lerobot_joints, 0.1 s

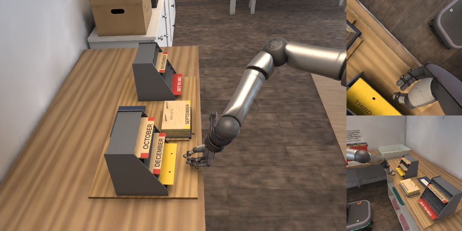R joints 89 40 63 101 50 54 82, 565 -116 823, 92 -1 -40, -40 0 -92, 12, tips 12 27 105, 20 51 105, 6 52 106, -8 34 55. Torso joints 765. Base. Camera 475 540 1561, 15 -76 -64, -99 -15 -6
{"j1.pos": 88.5, "j2.pos": 39.7, "j3.pos": 63.1, "j4.pos": 101.0, "j5.pos": 50.0, "j6.pos": 54.2, "j7.pos": 81.5, "grip.pos": 14, "thumb_x.pos": 12.2, "thumb_y.pos": 27.4, "thumb_z.pos": 104.5, "index_x.pos": 20.2, "index_y.pos": 51.4, "index_z.pos": 104.9, "middle_x.pos": 5.9, "middle_y.pos": 51.9, "middle_z.pos": 105.6, "ring_x.pos": -8.4, "ring_y.pos": 33.6, "ring_z.pos": 55.1, "t1.pos": 765.1, "forward.pos": 0.0, "left.pos": 0.0, "turn_left.pos": 0.0}

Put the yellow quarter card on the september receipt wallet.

{"j1.pos": 86.0, "j2.pos": 28.9, "j3.pos": 66.9, "j4.pos": 96.3, "j5.pos": 51.4, "j6.pos": 65.4, "j7.pos": 96.1, "grip.pos": 14, "thumb_x.pos": 12.2, "thumb_y.pos": 27.9, "thumb_z.pos": 104.6, "index_x.pos": 20.1, "index_y.pos": 50.7, "index_z.pos": 104.9, "middle_x.pos": 5.8, "middle_y.pos": 51.8, "middle_z.pos": 105.7, "ring_x.pos": -8.4, "ring_y.pos": 33.6, "ring_z.pos": 55.2, "t1.pos": 765.1, "forward.pos": 0.0, "left.pos": -0.1, "turn_left.pos": 0.0}
